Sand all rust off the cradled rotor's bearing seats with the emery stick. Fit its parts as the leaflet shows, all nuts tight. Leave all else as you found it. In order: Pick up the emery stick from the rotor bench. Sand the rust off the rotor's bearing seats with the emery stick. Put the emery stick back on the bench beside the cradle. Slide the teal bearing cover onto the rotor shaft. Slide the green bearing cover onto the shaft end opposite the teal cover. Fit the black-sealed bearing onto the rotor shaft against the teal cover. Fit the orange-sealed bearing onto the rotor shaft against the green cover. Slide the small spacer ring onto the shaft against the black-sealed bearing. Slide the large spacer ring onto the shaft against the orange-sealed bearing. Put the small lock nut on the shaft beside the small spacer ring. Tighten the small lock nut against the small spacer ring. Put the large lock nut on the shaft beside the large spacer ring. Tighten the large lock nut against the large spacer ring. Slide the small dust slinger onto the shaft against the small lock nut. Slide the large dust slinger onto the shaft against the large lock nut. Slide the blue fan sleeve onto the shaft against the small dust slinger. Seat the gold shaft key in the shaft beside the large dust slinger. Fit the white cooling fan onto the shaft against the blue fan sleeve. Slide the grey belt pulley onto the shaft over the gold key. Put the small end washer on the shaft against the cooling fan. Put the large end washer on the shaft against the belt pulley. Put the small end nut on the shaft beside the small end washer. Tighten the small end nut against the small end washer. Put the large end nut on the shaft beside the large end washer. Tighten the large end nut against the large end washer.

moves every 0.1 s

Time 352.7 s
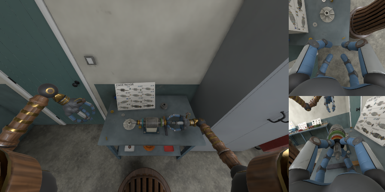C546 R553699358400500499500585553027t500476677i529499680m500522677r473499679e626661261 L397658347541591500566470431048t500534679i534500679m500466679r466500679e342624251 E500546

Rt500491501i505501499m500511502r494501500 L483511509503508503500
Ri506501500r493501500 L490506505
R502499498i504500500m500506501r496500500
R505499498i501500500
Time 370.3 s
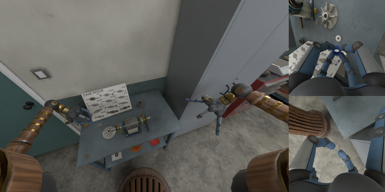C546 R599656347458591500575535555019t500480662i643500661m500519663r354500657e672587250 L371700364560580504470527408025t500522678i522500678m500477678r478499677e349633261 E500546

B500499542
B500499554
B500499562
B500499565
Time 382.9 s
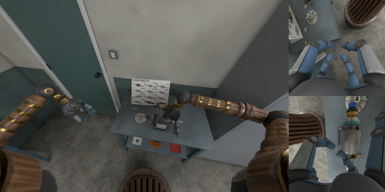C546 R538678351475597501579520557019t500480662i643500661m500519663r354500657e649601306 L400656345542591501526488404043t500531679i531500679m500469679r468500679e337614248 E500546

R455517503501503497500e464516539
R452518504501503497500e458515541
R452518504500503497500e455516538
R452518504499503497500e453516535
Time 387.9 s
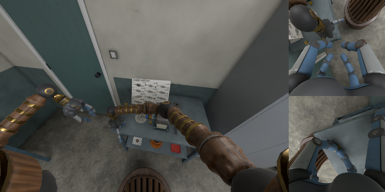C546 R438727358500600500596500529001t500490663i635500667m500510662r362500664e536625338 L401656345542591501526488404043t500531679i531500679m500469679r468500679e338614248 E500546

R501494499i498500502r508500506
R501491499t500504497i498500501r508500505
R501488499r508500505
R501485499r508500505
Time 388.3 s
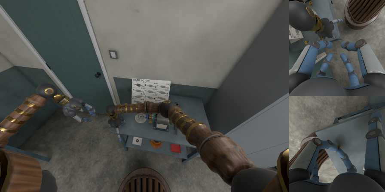C546 R438723358500600500596500529001t500490663i629500671m500510663r371500670e537624339 L401656345543591501526488404043t500531679i531500679m500469679r468500679e338614248 E500546

R501484499i502500498m500494496r508500505
R501489499
hold
hold
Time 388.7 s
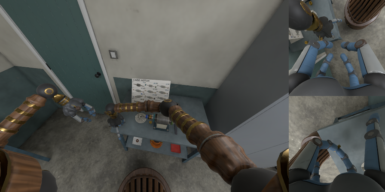C546 R438720358500600500596500529001t500490663i626500673m500510663r378500674e538623340 L401656345542591501526488404043t500531679i531500679m500469679r468500679e338614248 E500546

R506492499500499501500
R514484499501497501500e516493507
R528479498502494502500e533491511
R541477497502491502500e547492510
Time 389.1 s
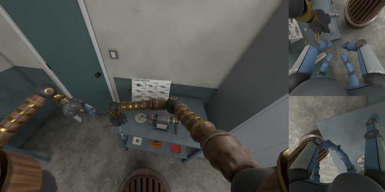C546 R447713358498600503593501536001t500490663i626500673m500510663r378500674e547621343 L401656345543590501526488404043t500531679i531500679m500469679r468500679e339614247 E500546

R548477497502489503500e554493508
R549480497502489503500e554491505
R550482497503489502500e554491501
R550482497503489502500e553490498
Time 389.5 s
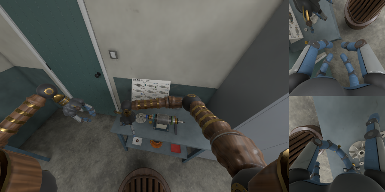C546 R464705357492600506587503549001t500490663i626500673m500510663r378500674e572617345 L400656345543591501526488404043t500531679i531500679m500469679r468500679e338614247 E500546

R550483496502489502500e553488496
R550483498502489502500e553487493
R550483498502489502500e553485490
R551483498502489502500e553483487
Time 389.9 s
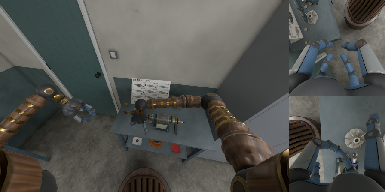C546 R488697357486599509576504565001t500490663i626500673m500510663r378500674e597611342 L400656345543590501526488404043t500531679i531500679m500469679r468500679e338614247 E500546

R550482498503489502500e553481484
R550483498503489502500e553481480
R550483498502490503500e552480476
R551484499501490503500e552479472
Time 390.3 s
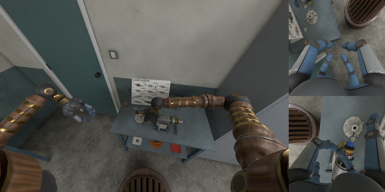C546 R509690356480597511564504576001t500490663i626500673m500510663r378500674e621603333 L400656345543590501526488404043t500531679i531500679m500469679r468500679e338614247 E500546

R551486500502489503500e550479468
R552489499502489503500e549478464
R552491499502489504500e545479461
R552492500502490504500e541480459
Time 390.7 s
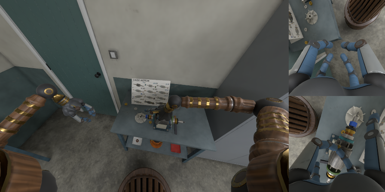C546 R531685357473596511550504586001t500490663i626500673m500510663r378500674e643594317 L400656345543590501526488404043t500531679i531500679m500469679r468500679e337614247 E500546

R553495500502490504500e537482457
R553498501502490504500e533483457
R553500501502490504500e528483459
R552502501502491504500e524486460
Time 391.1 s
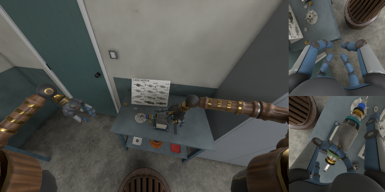C546 R553684358465593510536504593001t500490663i626500673m500510663r378500674e658586298 L400656345543590501526488404043t500531679i531500679m500469679r468500679e337615248 E500546

R552503501502491504500
R553504501503490504500
R553505501503490504500
R549506501502491503500e510506469
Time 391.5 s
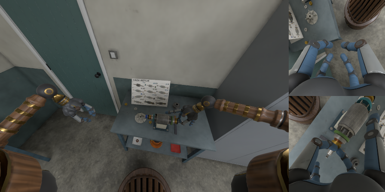C546 R576686359458590508522502597001t500490663i626500673m500510664r378500674e666585279 L400656345543591501526488404043t500531679i531500679m500469679r468500679e337615248 E500546

R536507501502494502500e505506481
R521506500501496501500e502505491
R509503499e501503496
R502501499500500500500e500501500
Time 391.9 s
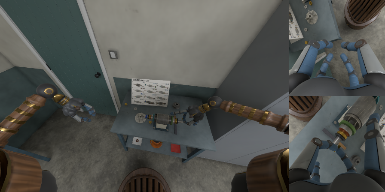C546 R584688359455589507517501599001t500490663i626500673m500510664r378500674e668587273 L400656345542591501526488404043t500531679i531500679m500469679r468500679e337614248 E500546

hold
R500499499
hold
hold
hold
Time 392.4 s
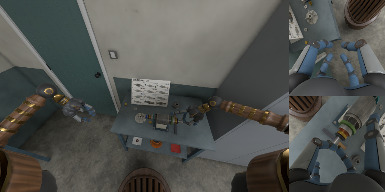C546 R584688359456589507517501598001t500490663i626500673m500510664r378500674e668587273 L400656345542591501526488404043t500531679i531500679m500469679r468500679e337614248 E500546

R497509500505500499500
R494518501509499498500
R494517501507500499500
R496510500
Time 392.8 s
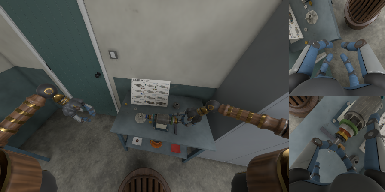C546 R582693360457589513517493598001t500490663i626500673m500510664r378500674e668591271 L400656345542591501526488404043t500531679i531500679m500469679r468500679e337614248 E500546

R499506499
R501504499
R502502499
R503503498t500503498m498493494r501500500
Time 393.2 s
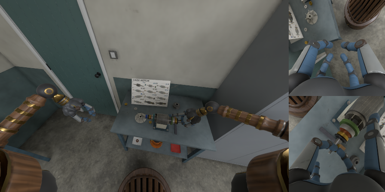C546 R582696360457589515517492598001t500490663i626500673m501511664r378500674e668592271 L400656345542591501526488404043t500531679i531500679m500469679r468500679e337614248 E500546

hold
R501504499
hold
R500504499
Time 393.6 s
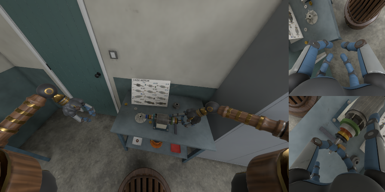C546 R582696360457589515517492598001t500490663i626500673m503511663r379500675e668593271 L400656345542591501526488404043t500531679i531500679m500469679r468500679e337614248 E500546

R500505499
hold
Rt500503499m495493496
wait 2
R500502499e499498505
R500499499
R500497499
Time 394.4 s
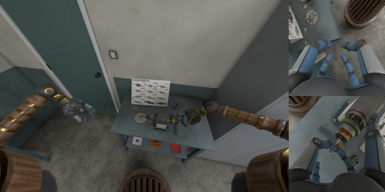C546 R582696360457589515517492598001t500490663i626500673m502511663r379500675e668591272 L400656345542591501526488404043t500531679i531500679m500469679r468500679e337614248 E500546

R501494498
R504491498r499500500
R507489497i507500495m499494496r498500499
R508489497i508500495r497500499
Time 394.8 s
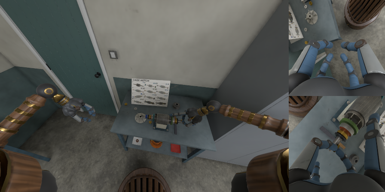C546 R583693360457589515517492598001t500490664i626500673m498510663r378500674e669589270 L400656345542591501526488404043t500531679i531500679m500469679r468500679e337614248 E500546

R507490498
R505494499
hold
Rm501495496r499500499
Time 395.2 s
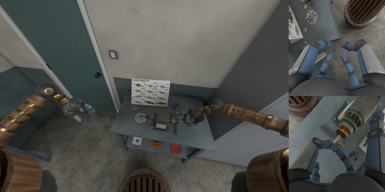C546 R586690360457589515517492598001t500489664i632500669m498510663r376500673e669588268 L400656345542591501526488404043t500531679i531500679m500469679r468500679e337614248 E500546

hold
hold
R498501501493500501500
R497502503486501502500
R496502505483501502500
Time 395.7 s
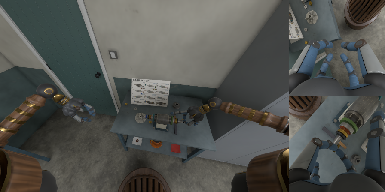C546 R585691360456589506518502598001t500489664i632500669m498510663r375500672e668588274 L400656345542591501526488404043t500531679i531500679m500469679r468500679e337614248 E500546

R496503505483501502500r501500501e488501537
R496503504483502503500t500504497i501500499m501494496r502500501e487503535
R496502503483502503500m502494496r503500501
R496502504483501502500
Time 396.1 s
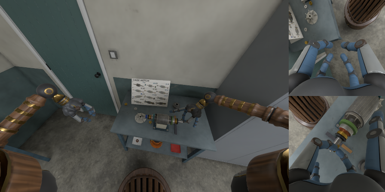C546 R584692361453587487520525595001t500489664i631500670m498510663r376500673e663590287 L400656345542591500526488404043t500531679i531500679m500469679r468500679e337614248 E500546

R496503504483501502500
R496503504483502502500i503500498r501500501
R496503504483502502500
R496503504483501502500e478510531
